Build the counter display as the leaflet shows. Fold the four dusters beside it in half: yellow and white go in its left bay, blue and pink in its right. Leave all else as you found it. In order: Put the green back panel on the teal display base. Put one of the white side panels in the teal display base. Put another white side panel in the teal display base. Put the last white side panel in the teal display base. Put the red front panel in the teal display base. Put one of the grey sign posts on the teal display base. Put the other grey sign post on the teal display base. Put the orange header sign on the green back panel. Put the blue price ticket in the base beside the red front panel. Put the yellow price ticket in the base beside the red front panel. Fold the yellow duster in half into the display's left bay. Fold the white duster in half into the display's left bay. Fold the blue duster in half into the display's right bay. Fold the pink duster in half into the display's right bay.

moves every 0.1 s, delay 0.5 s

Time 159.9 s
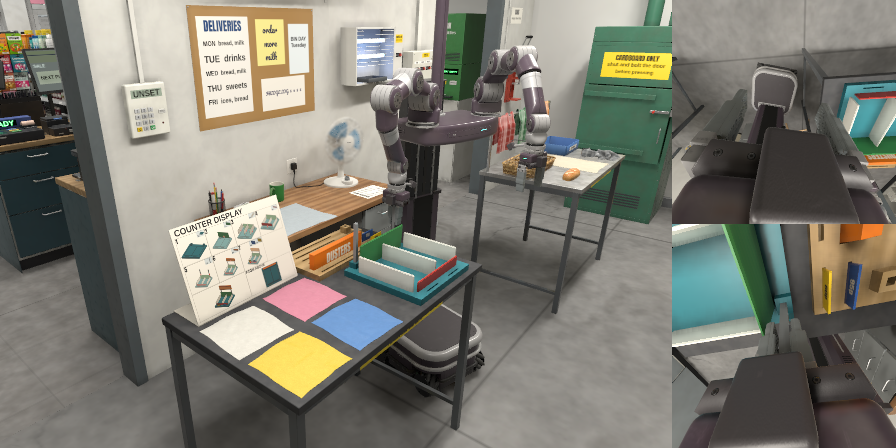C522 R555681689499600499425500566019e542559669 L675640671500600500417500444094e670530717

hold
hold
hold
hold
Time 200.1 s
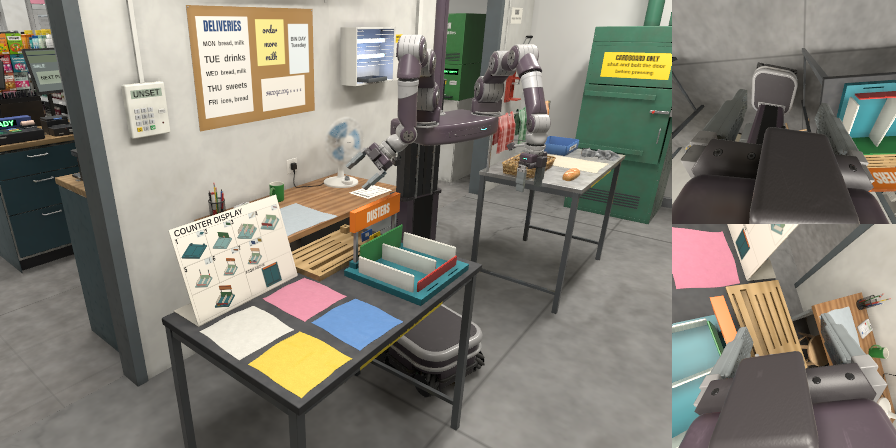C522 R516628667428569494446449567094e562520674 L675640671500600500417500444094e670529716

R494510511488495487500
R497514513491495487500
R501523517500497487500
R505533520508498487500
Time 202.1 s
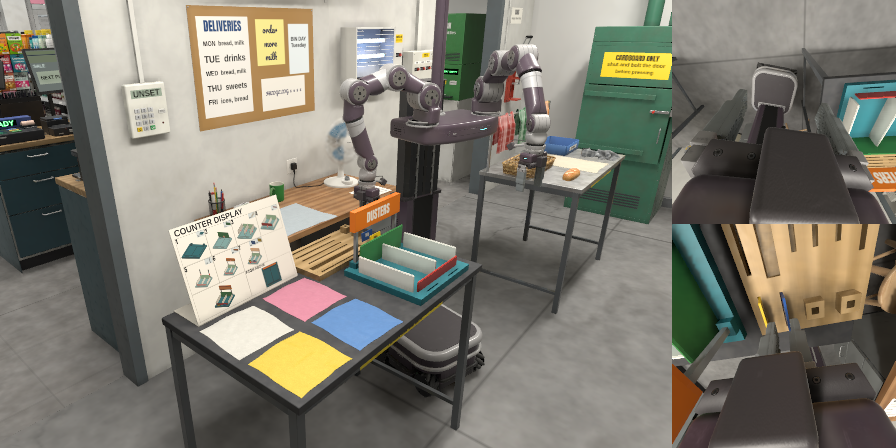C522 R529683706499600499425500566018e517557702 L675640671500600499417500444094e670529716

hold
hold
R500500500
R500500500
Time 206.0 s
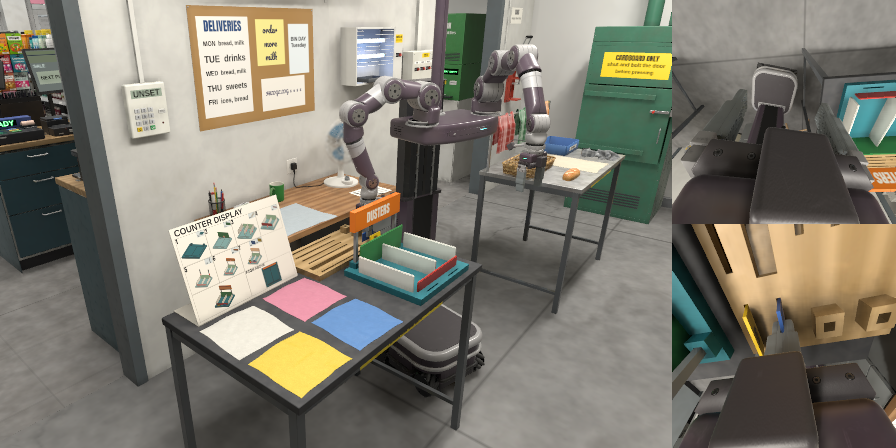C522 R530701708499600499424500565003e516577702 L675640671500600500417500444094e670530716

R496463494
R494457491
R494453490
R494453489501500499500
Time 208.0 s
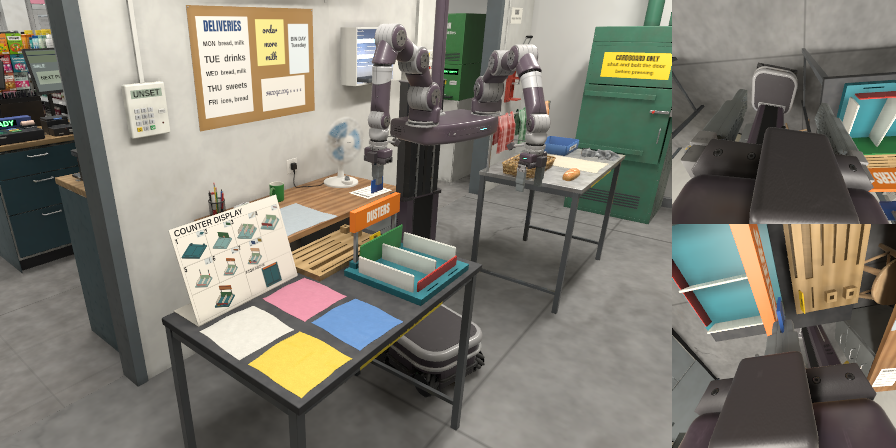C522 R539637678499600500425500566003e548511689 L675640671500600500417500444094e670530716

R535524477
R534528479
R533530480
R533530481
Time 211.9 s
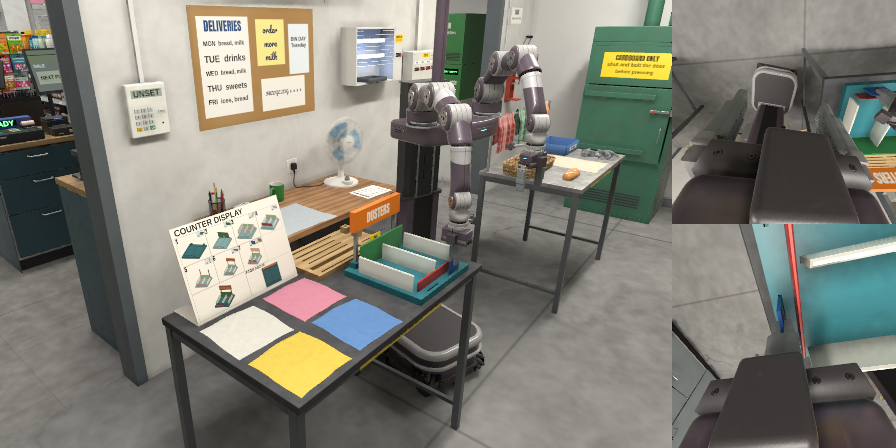C522 R603696632500600499424500565003e599573654 L675640671500600500417500444094e670530717

hold
R501502502
R501505502
R500506501
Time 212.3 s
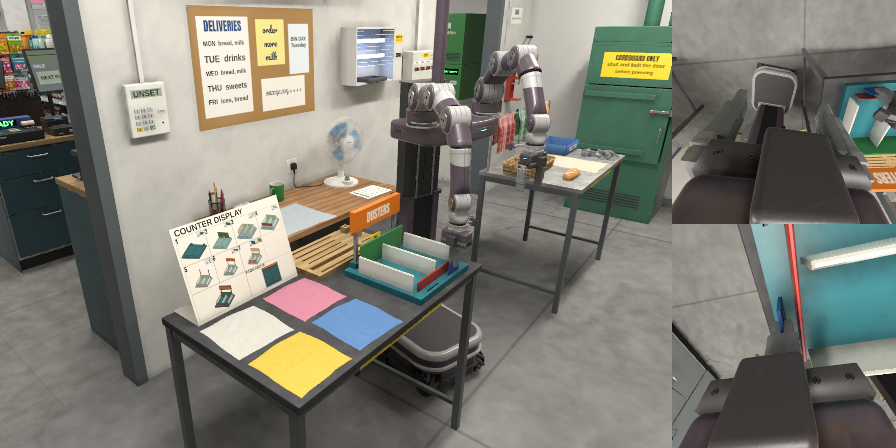C522 R603698632500600499424500565003e599574655 L675640671500600500417500444094e670530717

R500505501
R500504501
R500503501
R500503501
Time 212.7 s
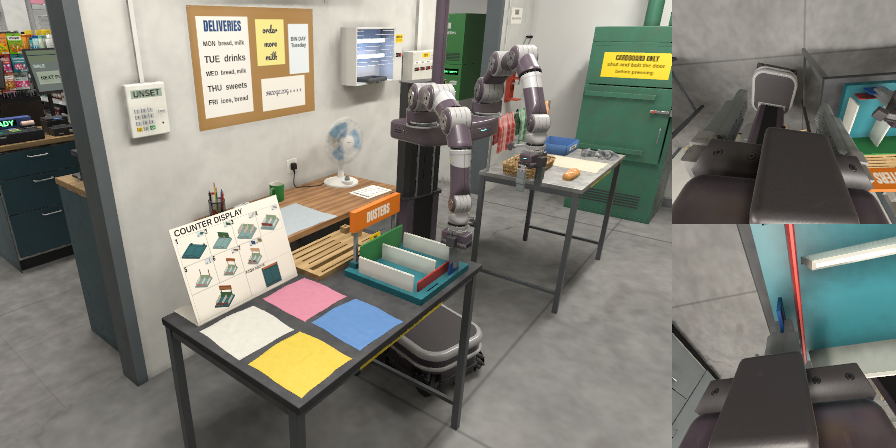C522 R603699632500600499424500565003e599575655 L675640671500600500417500444094e670530717

hold
R500504501
hold
hold
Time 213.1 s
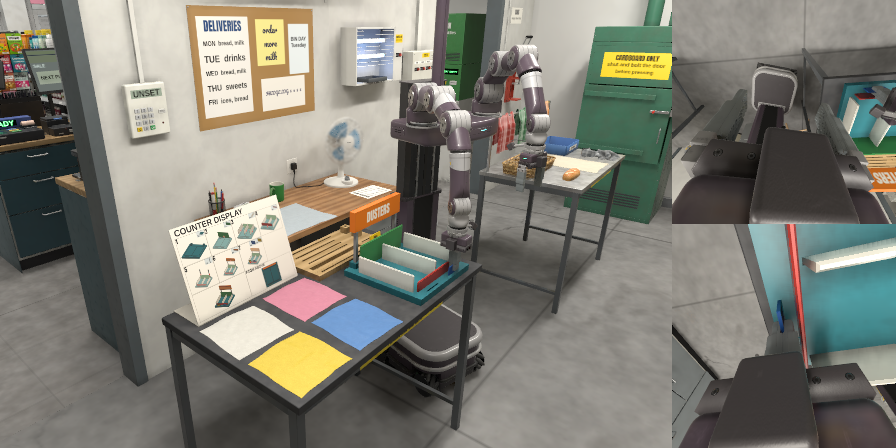C522 R603701632500600499424500565003e599578655 L675640671500600500417500444094e670530717

R500503501
R500502501
R500501501
R500500501500500500510
R500499501500500500509
hold
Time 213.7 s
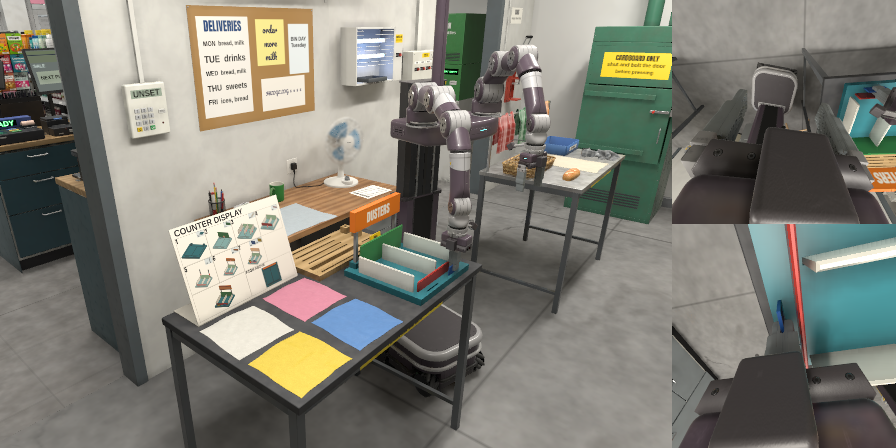C522 R603701632500600499424500565003e599578655 L675640671500600499417500444094e670530716

hold
hold
hold
hold
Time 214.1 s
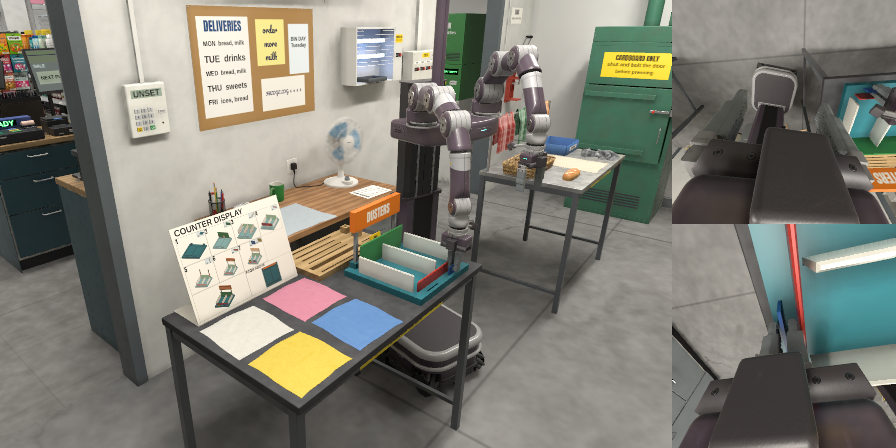C522 R603701631500600499424500565013e599578655 L675640671500600500417500444094e670530716

hold
R500497501
R500494502
R501490502
R501486501
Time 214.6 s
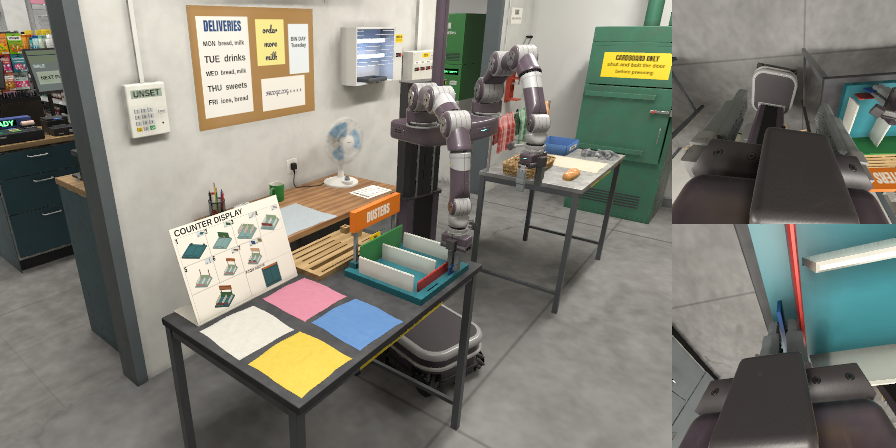C522 R603701632500600499424500565012e599578655 L675640671500600500417500444094e670530717

R501483500
R500481501
R500482502
R500484501
R501488501
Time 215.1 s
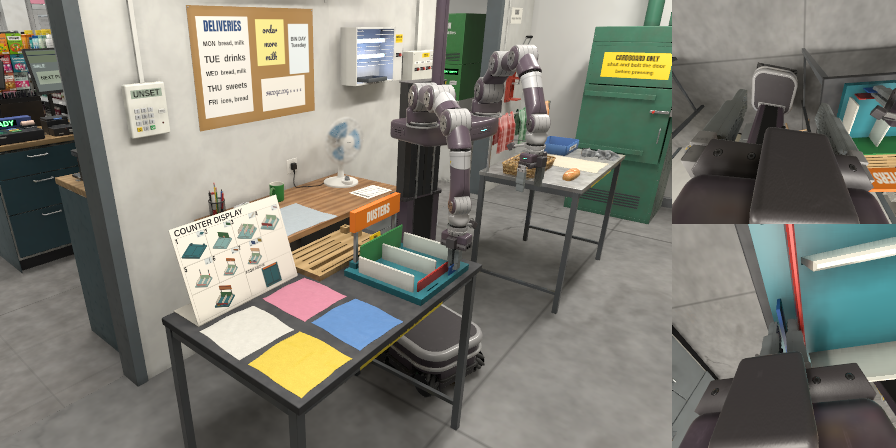C522 R603699632500600499424500565012e599576655 L675640671500600500417500444094e670530717

R501492501
hold
hold
hold
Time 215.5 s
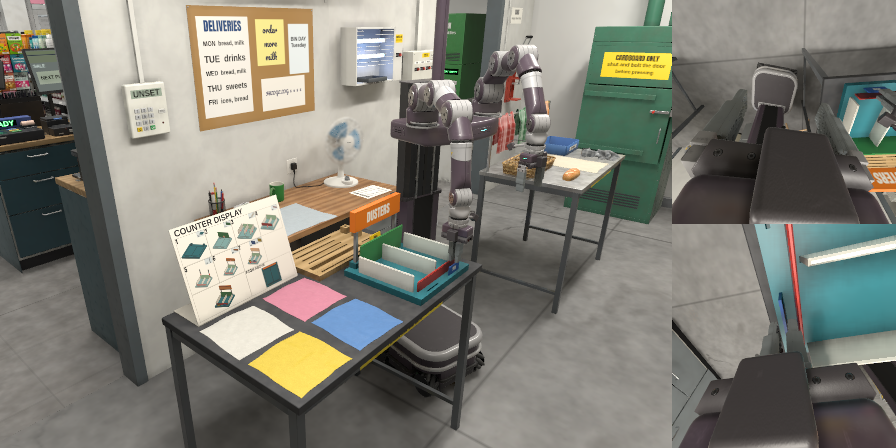C522 R603692632500600499424500565012e599568654 L675640671500600500417500444094e670530717

R498494502500500500506
R496488504
R493479506
R490471508
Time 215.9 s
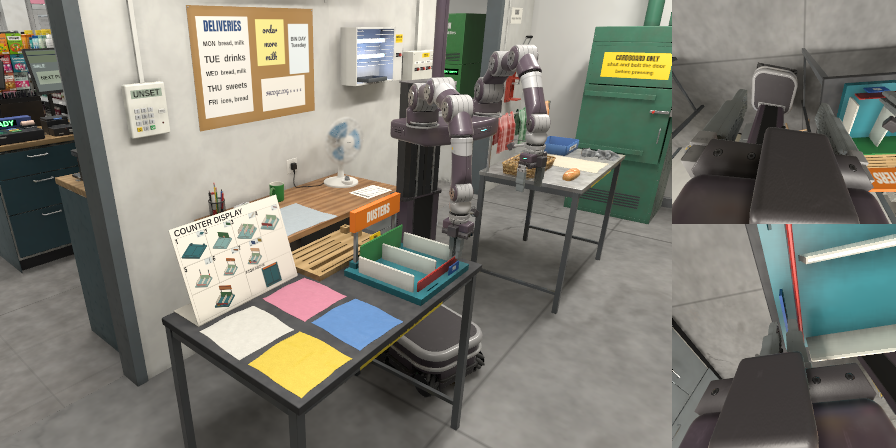C522 R603689632500600499424500565012e599565654 L675640671500600500417500444094e670530717

R486463511
R481461514501501500500
R476464517
R471469520501500500500
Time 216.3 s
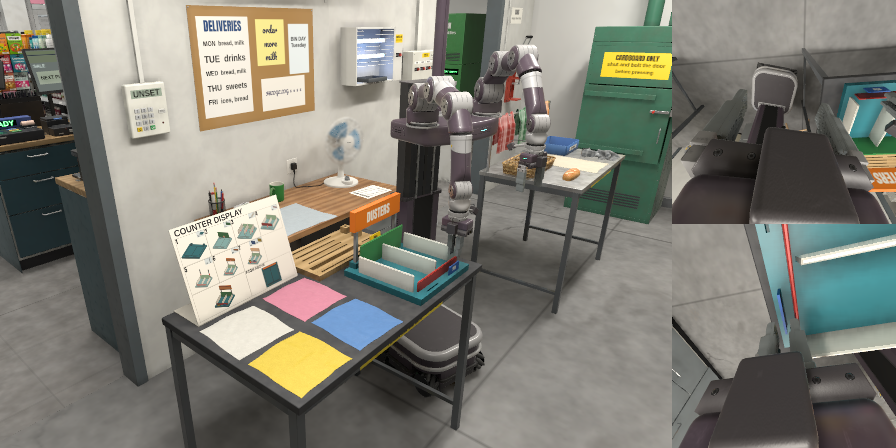C522 R602685632500600499424500565018e598563654 L675640671500600500417500444094e670530717

R468471522
R467473523
R467474523
R466474523
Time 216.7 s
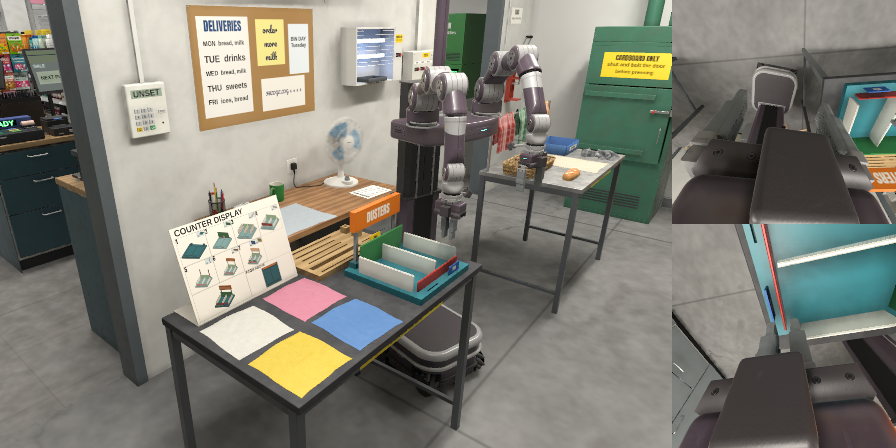C522 R595670637500600499425501566018e594548656 L675640671500600500417500444094e670530717

R466473523
R466473523
R466476524
R466479525
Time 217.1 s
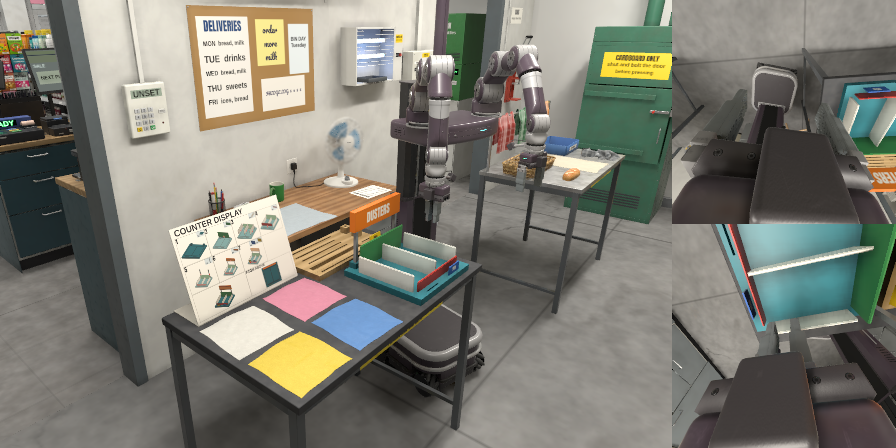C522 R581659646500600499424501566018e583535661 L675640671500600500417500444094e670530716

R465486528
R465492531
R465496533
R465498532
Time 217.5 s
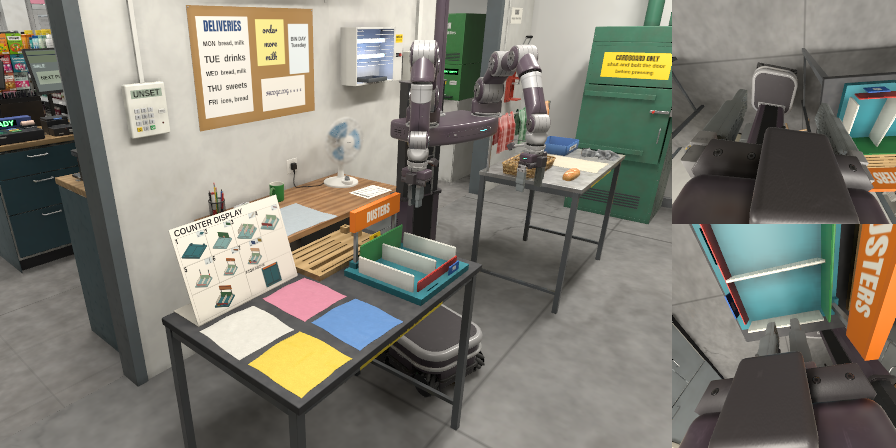C522 R567648655500600500424500566018e572524668 L675640671500600500417500444094e670530716

R464499532
R465499532
R465500533
R467503532e475505530 Le500500499
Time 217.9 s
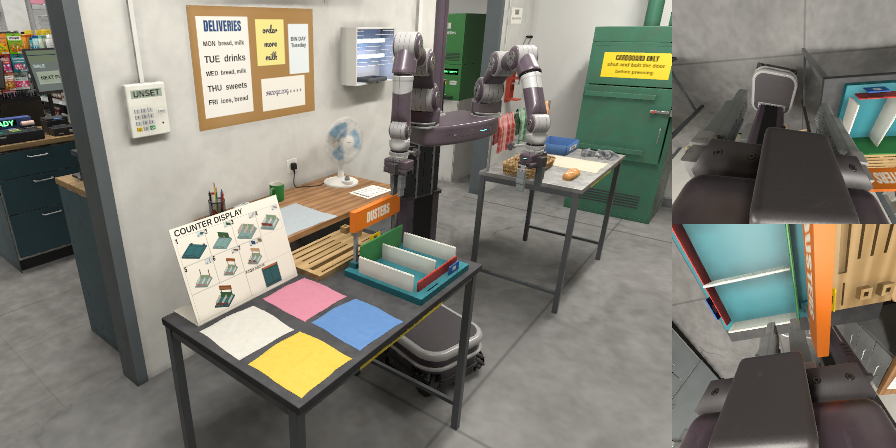C522 R552643667500600500425500566018e559518677 L675640671500600500417500444094e670530716

R478515528e476516519
R491528524
R501536519499499501500
R510541517
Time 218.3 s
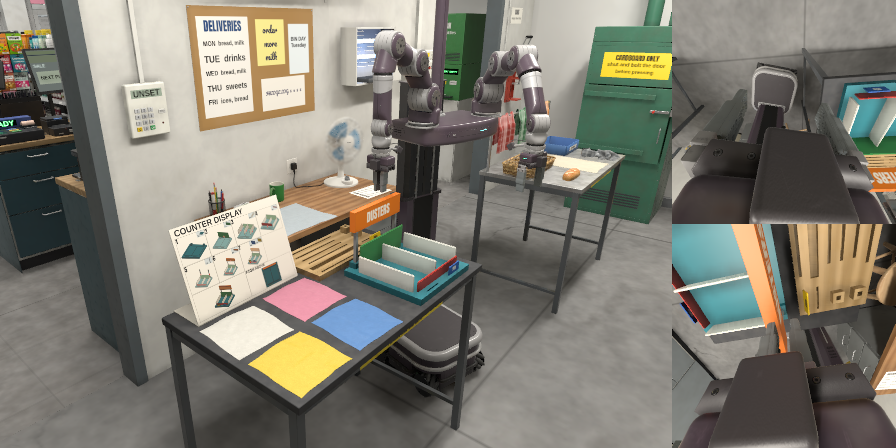C522 R538644681500600500425500566018e545517686 L675640671500600500417500444094e670530716

R513543516
R512542515
R510539513500500501500
R508536510
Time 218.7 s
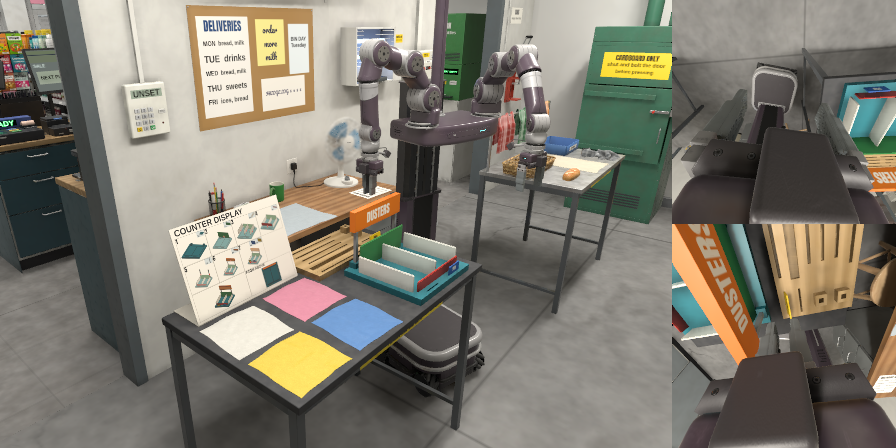C522 R530652692500600500424500565018e534524694 L675640671500600500417500444094e670530716

R506532507
R505530506
R504526505
R503522504
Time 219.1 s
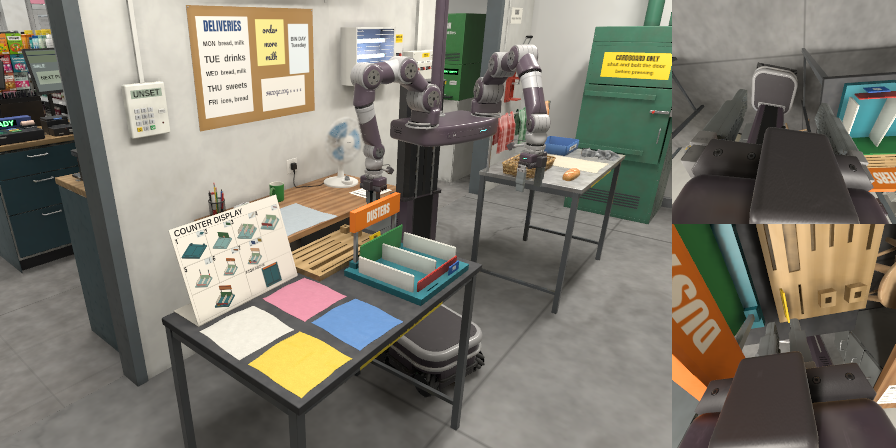C522 R535671698500600499424500565018e527543693 L675640671500600500417500444094e670530716

R502515503
R501509502
hold
R501500501
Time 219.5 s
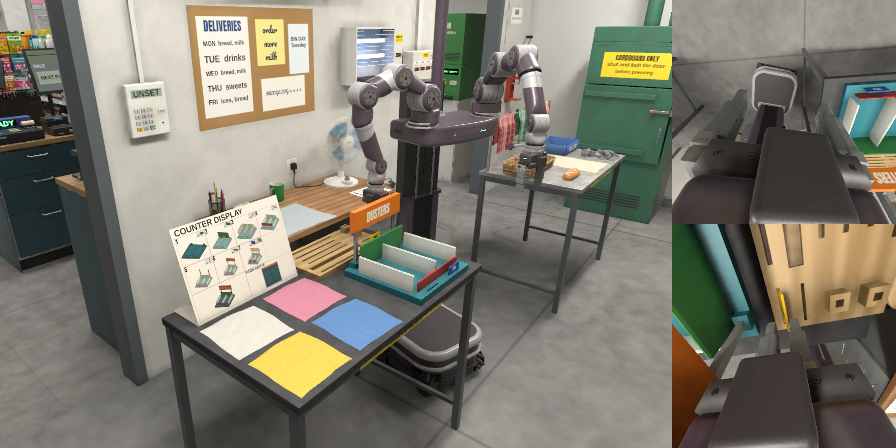C522 R537685700499600500424500565018e524559692 L675640671500600500417500444094e670530716

hold
hold
R500502501
R500505501
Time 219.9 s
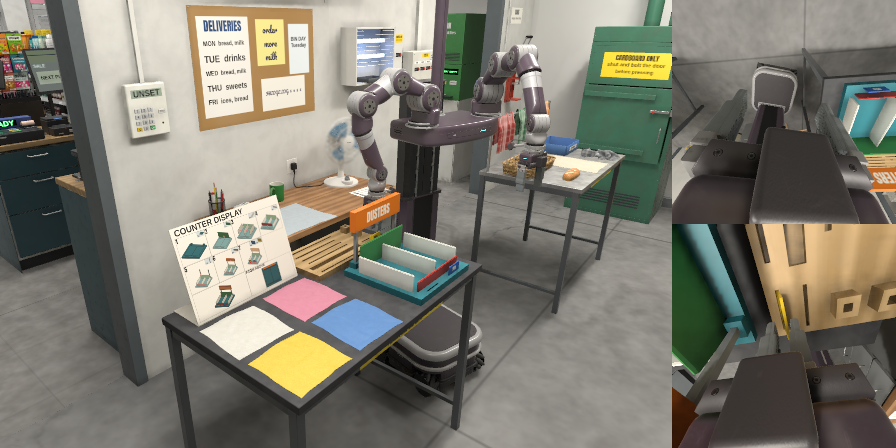C522 R538691701499600499424500565018e523567693 L675640671500600500417500444094e670530716

R500510501
R500514500500499501500
R501517500
R502516500
R502512500
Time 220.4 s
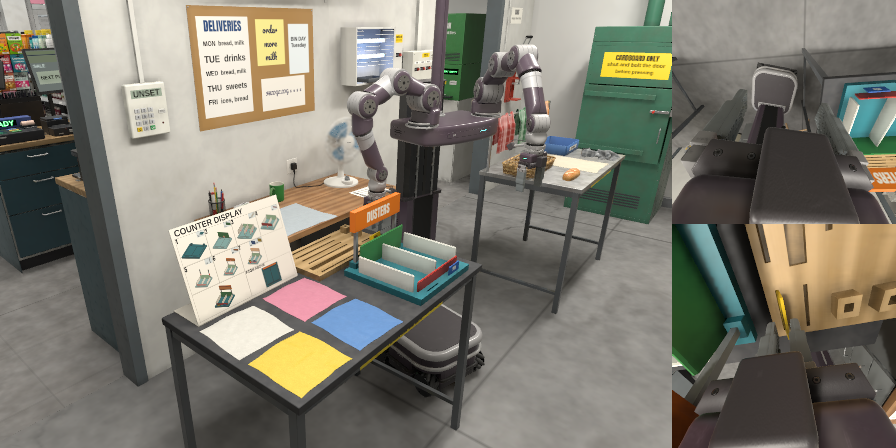C522 R538692701499600499424500565018e524567692 L675640671500600500417500444094e670530716

R501507500
hold
hold
hold
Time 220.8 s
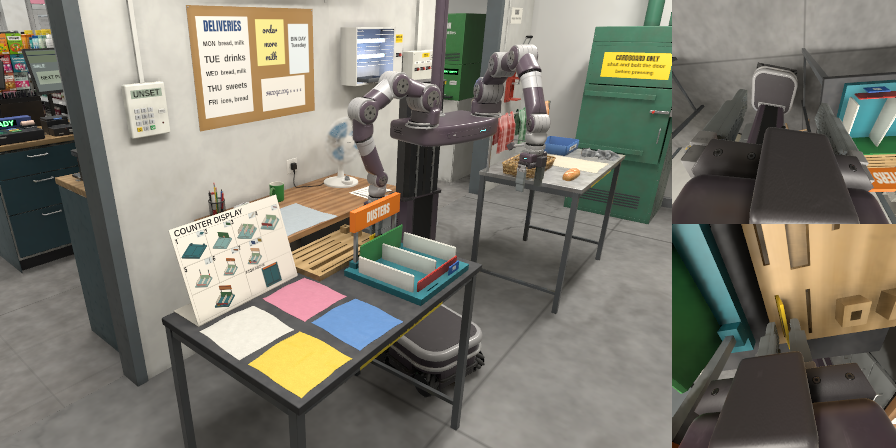C522 R538698701498600500423499564018e524573692 L675640671500600500417500444094e670530716

R501499501500500500482
hold
hold
hold
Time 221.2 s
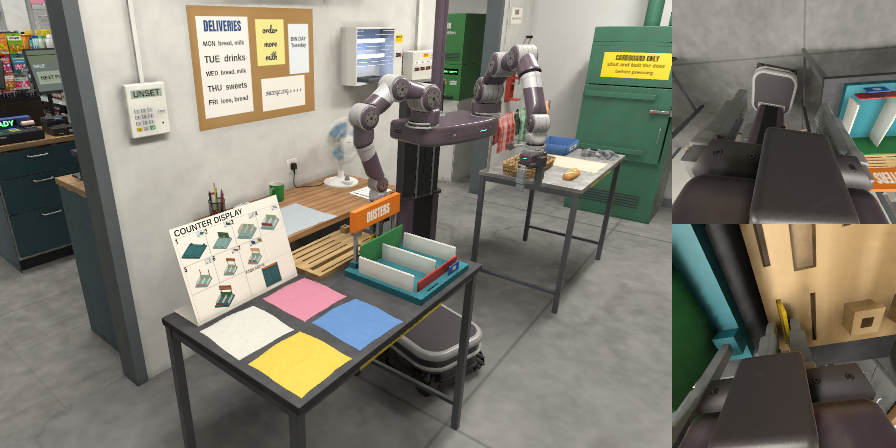C522 R538702700498600500423499564018e525577692 L675640671500600500417500444094e670530716

hold
hold
R500497501
R500494501
R500489501
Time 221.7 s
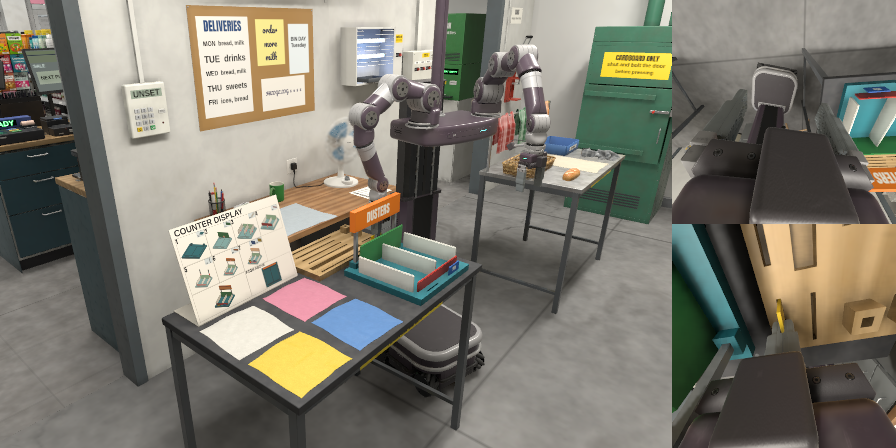C522 R538702700498600500423499564003e525577691 L675640671500600500417500444094e670530716

R500484502
R499478501
R498473499
R495465496
R492458494500501499500
R490455493
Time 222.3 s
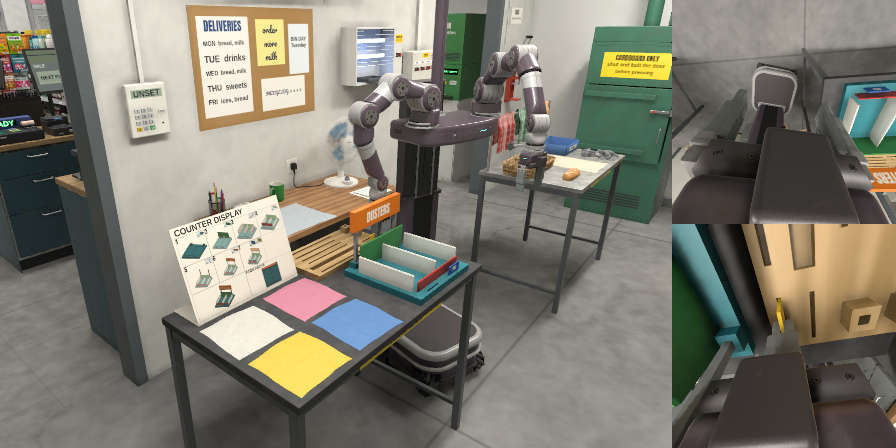C522 R538699700498600500423499564003e525575691 L675640671500600500417500444094e670530716

R490455492
R490455492500501499500
R490454490
R489455488501500499500
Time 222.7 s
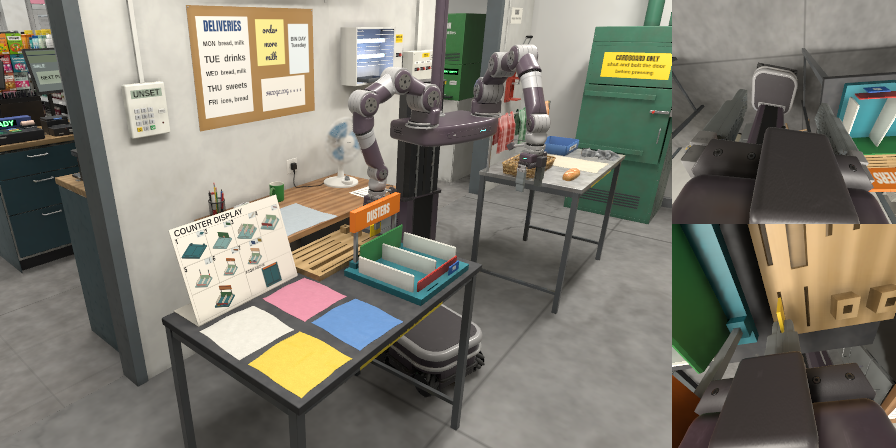C522 R537688700498600500423499564003e525563691 L675640671500600500417500444094e670530716

R488456486
R488457484
R489459482
R493462477
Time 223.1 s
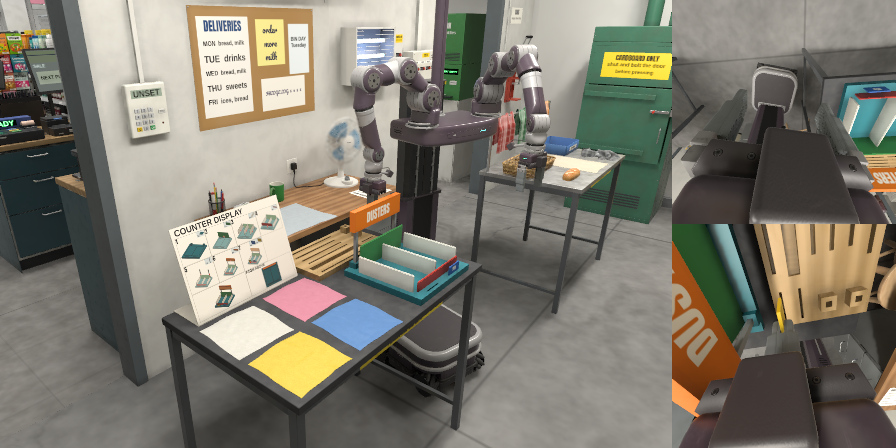C522 R533669696499600499424500565003e527542693 L675640671500600500417500444094e670530716

R500467472
R512479466
R522491463
R527498461
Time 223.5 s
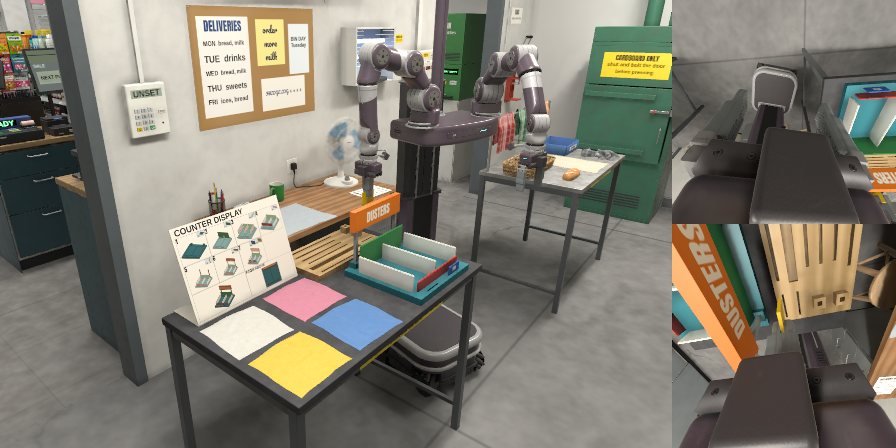C522 R528650690500600500424500565003e534524695 L675640671500600500417500444094e670530716

R528499461
R528500462
R528500463
R528503463
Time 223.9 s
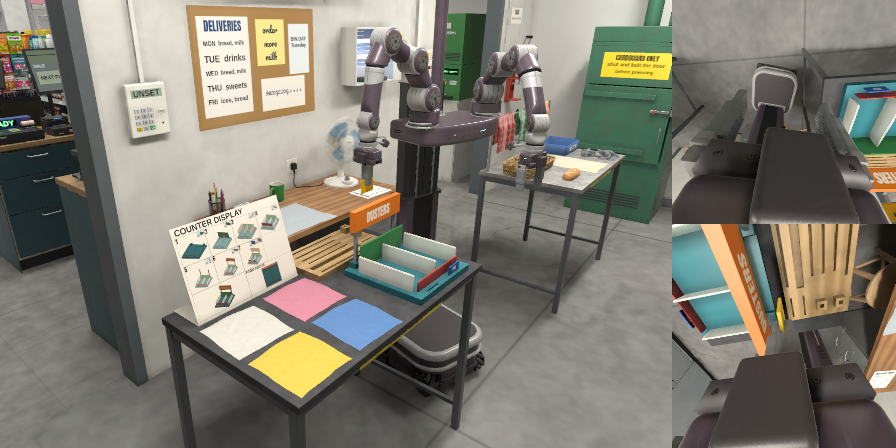C522 R528637678500600501424499565003e544514693 L675640671500600499417500444094e670530716

R527508463
R525516465
R524523468
R523526469
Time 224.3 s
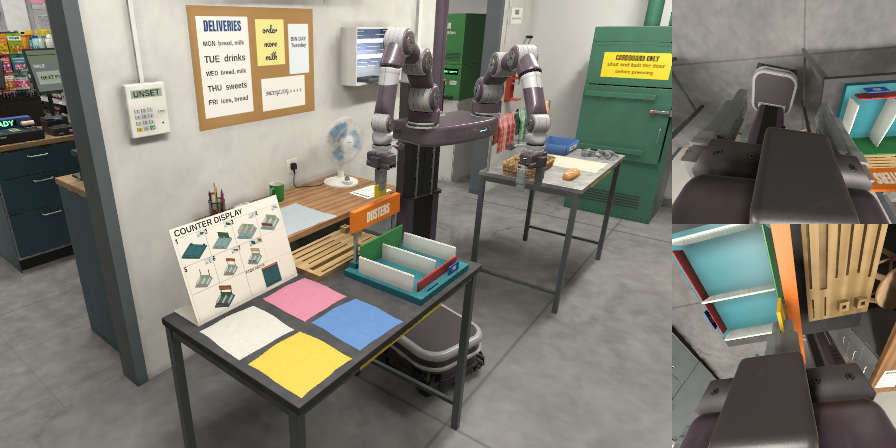C522 R540637662499600501424499565003e554515683 L675640671500600500417500444094e670530716

R522527469498500500500
R522528470
R522528470
R523528470
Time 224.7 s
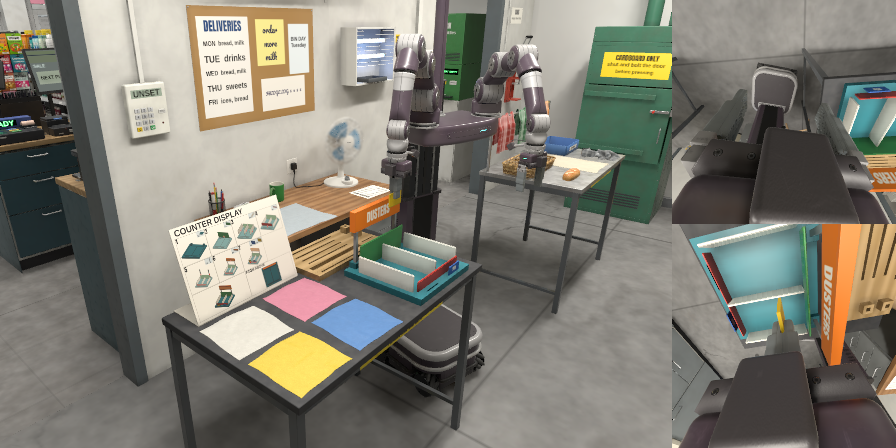C522 R551640646500600501424499565003e562520673 L675640671500600499417500444094e670530716

R522528470
R522528470
R522528470
R522529470499500501500
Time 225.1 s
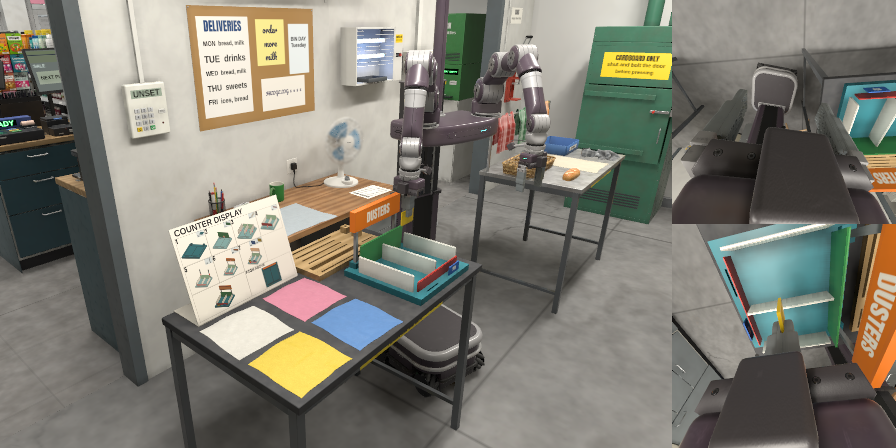C522 R560652632500600500424499566003e568533663 L675640671500600499417500444094e670529716

R521530471
R517530478
R512530485
R506529493
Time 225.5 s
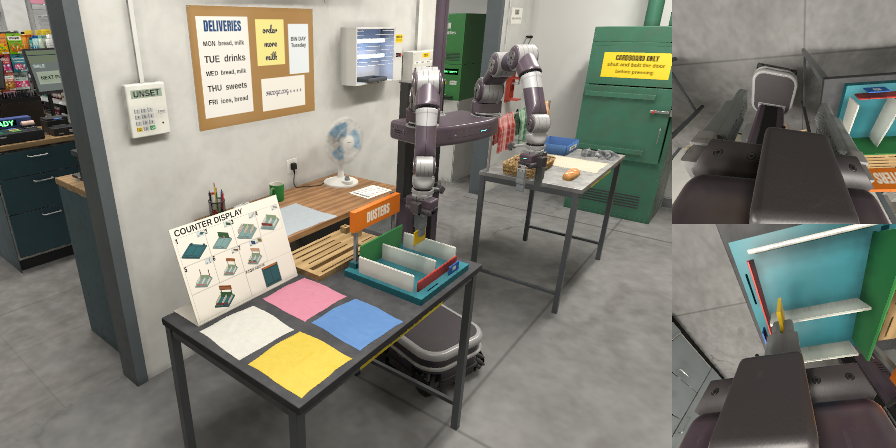C522 R569664619500600501424499565003e575548656 L675640671500600499417500444094e670529716

R503528498
R501525501
R501521502
R501514501
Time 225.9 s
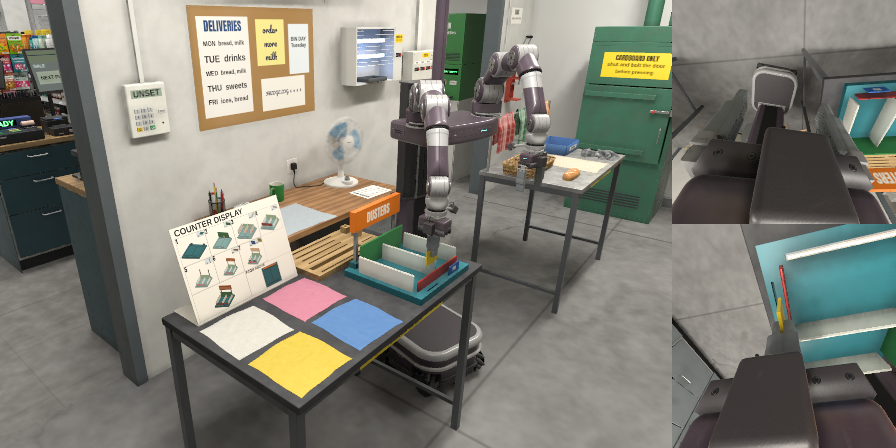C522 R578677607499600501424498565003e581567652 L675640671500600499417500444094e670529716

R500509501
hold
R500500502
hold
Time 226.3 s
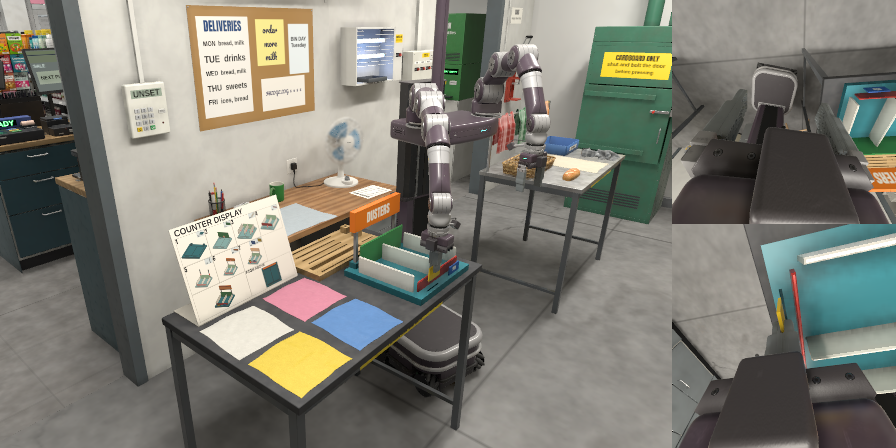C522 R579689605499600500424499565003e582582653 L675640671500600499417500444094e670529716

hold
hold
hold
R500498502
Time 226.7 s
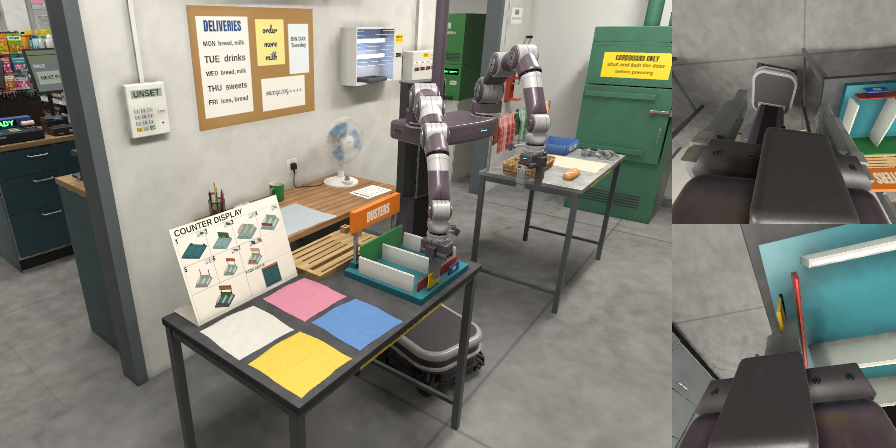C522 R579694604499600500424499565003e582588655 L675640671500600500417500444094e670529716

R500497502
hold
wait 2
R500500502499500499500
R500501502
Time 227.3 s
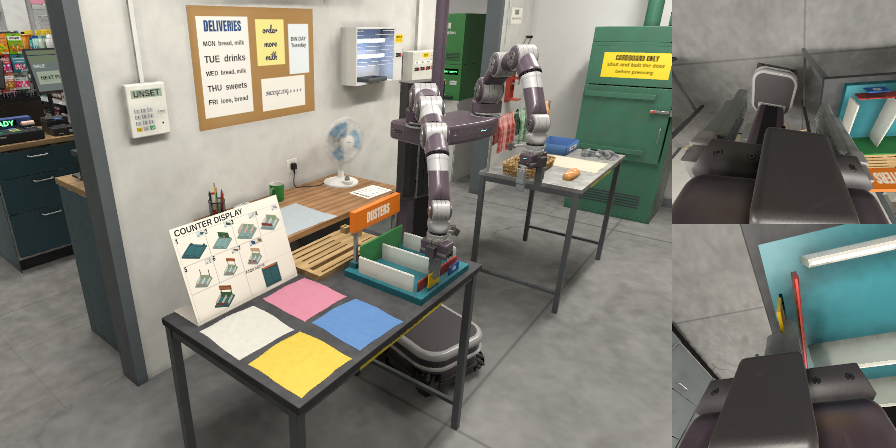C522 R579694605499600500424499565003e582588655 L675640671500600500417500444094e670529716

R500501502499500499500
R500501502
R500502502
R500503502
R500503502
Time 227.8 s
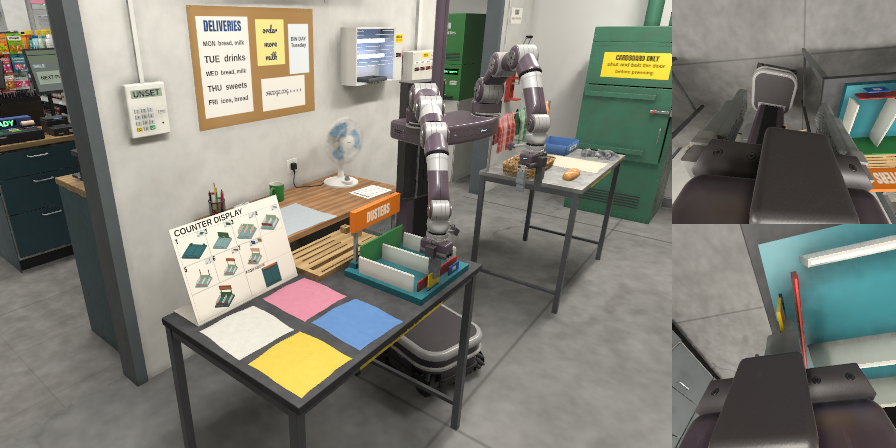C522 R579694605500600499424500565003e582587654 L675640671500600500417500444094e670529716

R500503501
hold
hold
hold
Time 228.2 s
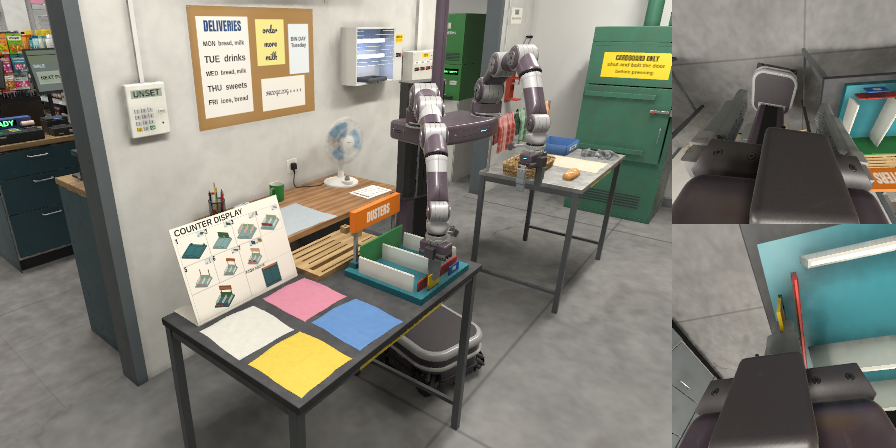C522 R579695605500600499424501565003e581588655 L675640671500600500417500444094e670529716

hold
hold
hold
R500501502
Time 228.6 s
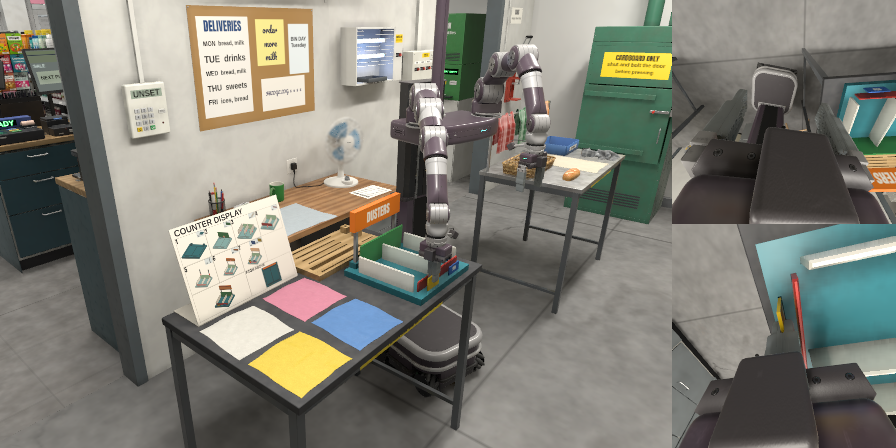C522 R579697605500600499424501565003e581591655 L675640671500600500417500444094e670529716

R500504502
R500505502
R500505502
R501504502
R501503502
R501501502
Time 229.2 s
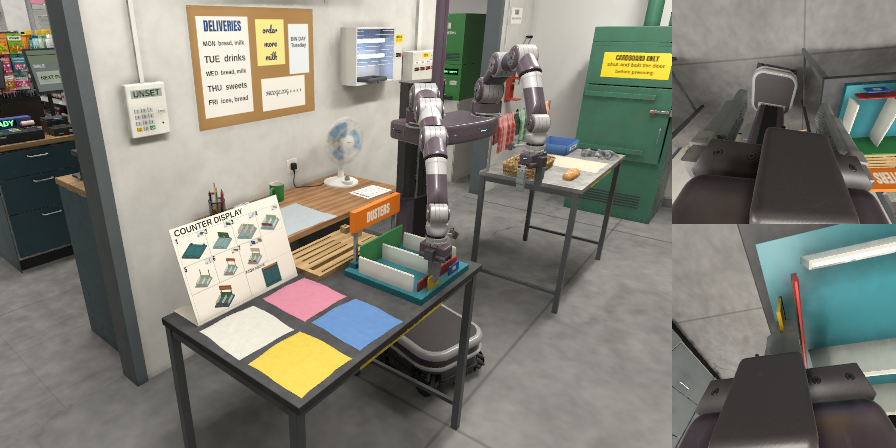C522 R579697605500600499424501565003e581591656 L675640671500600500417500444094e670529716

R500501502
hold
hold
hold
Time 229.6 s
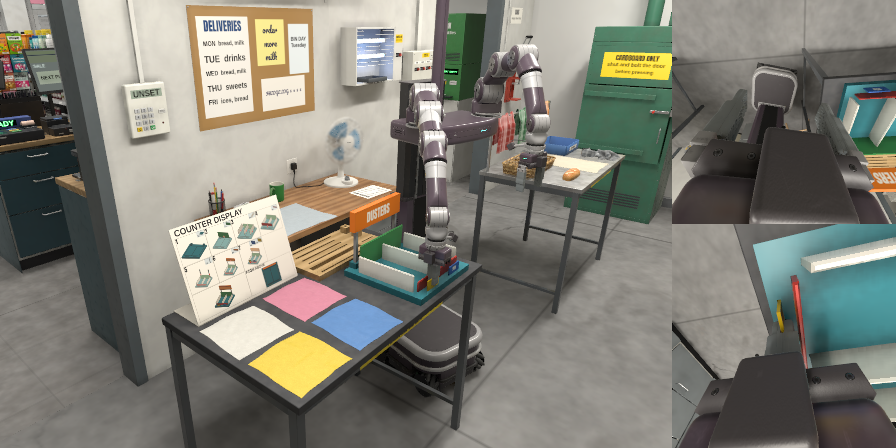C522 R579700605500600499424501565003e581595657 L675640671500600500417500444094e670529716

hold
L500499501
R500499502
R500499502500500500510
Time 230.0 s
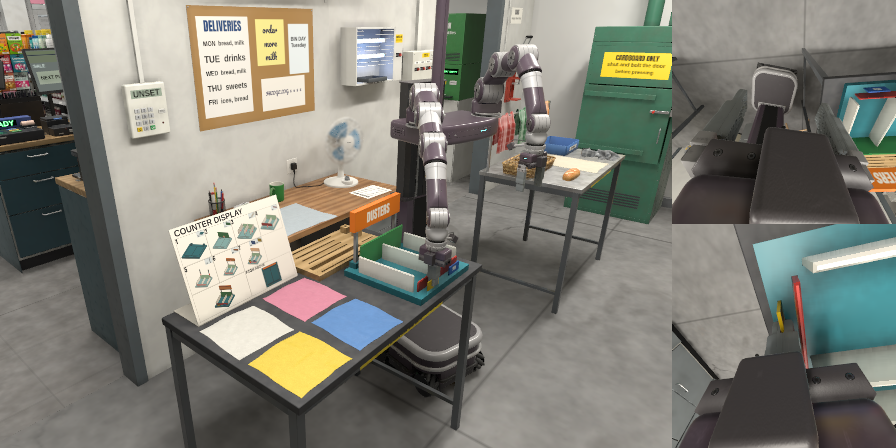C522 R579701605500600498424501565003e581597657 L675640671500600499417500444094e670529716

R500499502500500500509
hold
hold
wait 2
R500496502
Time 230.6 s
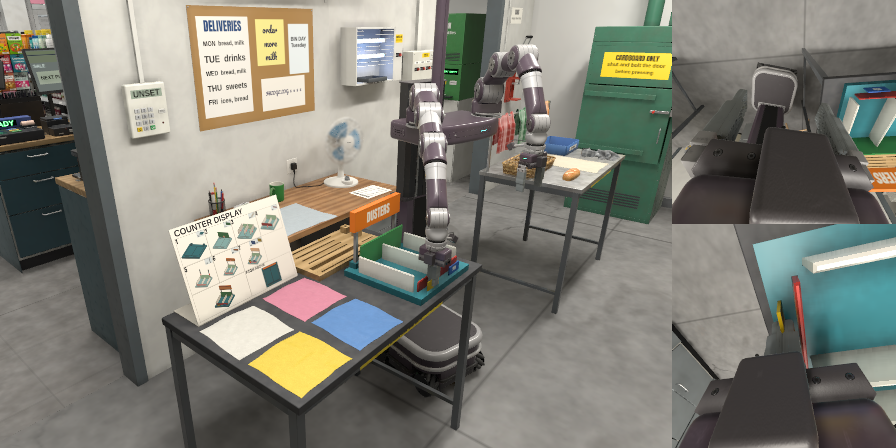C522 R579701605500600499424501565013e581597657 L675640671500600500417500444094e670529716

R500493502
R501489502
R501486502
R501482501
